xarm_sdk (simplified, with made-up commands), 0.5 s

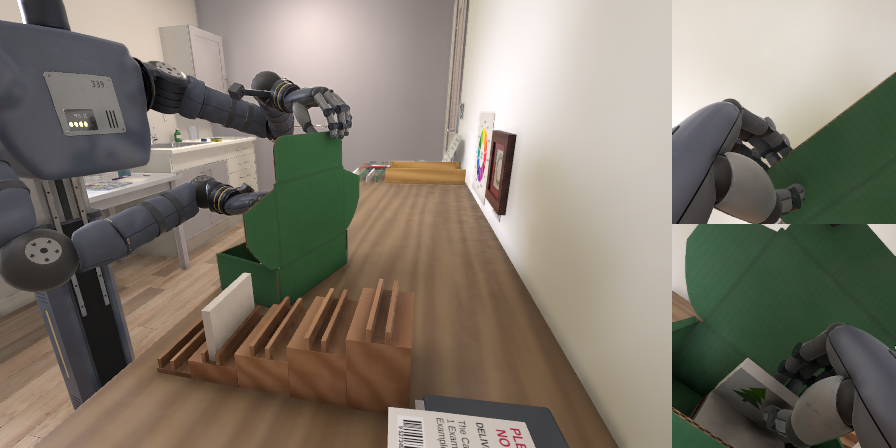R 497 99 93, 67 -9 -74, 74 0 67, 17, tips 16 30 125, 21 62 125, 3 62 125, -13 61 121, -28 59 109. L 575 153 284, 55 -18 -82, -78 25 -57, 22, tips 14 -28 124, 21 -65 126, 4 -65 126, -12 -66 122, -28 -68 109. Camera 859 -444 327, -40 86 -31, 91 41 -2
right.set_servo_cartesian([497.1, 99.1, 92.9, 137.9, 3.5, 86.6])
right.set_gripper_position(152)
right.move_thumb(15.5, 30.1, 124.7)
right.move_index(20.8, 62.4, 125.4)
right.move_middle(3.5, 62.2, 125.3)
right.move_ring(-12.6, 61.1, 121.2)
right.move_little(-28.4, 59.4, 109.5)
left.set_servo_cartesian([575.0, 152.6, 284.3, -144.9, -0.2, -107.8])
left.set_gripper_position(194)
left.move_thumb(14.4, -28.2, 124.3)
left.move_index(20.9, -64.9, 125.5)
left.move_middle(4.1, -65.3, 125.7)
left.move_ring(-12.4, -65.7, 121.7)
left.move_little(-27.5, -68.2, 108.9)

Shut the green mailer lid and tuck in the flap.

right.set_servo_cartesian([497.4, 98.8, 93.2, 138.2, 3.3, 86.6])
right.set_gripper_position(189)
right.move_thumb(14.6, 27.6, 124.7)
right.move_index(20.8, 65.5, 125.5)
right.move_middle(4.0, 65.6, 125.3)
right.move_ring(-12.8, 65.9, 121.3)
right.move_little(-27.6, 68.1, 109.5)
left.set_servo_cartesian([576.0, 153.0, 278.9, -144.9, -0.2, -107.9])
left.move_thumb(14.8, -28.2, 125.0)
left.move_index(20.9, -65.1, 125.6)
left.move_middle(4.2, -65.5, 125.7)
left.move_little(-27.5, -68.1, 108.9)
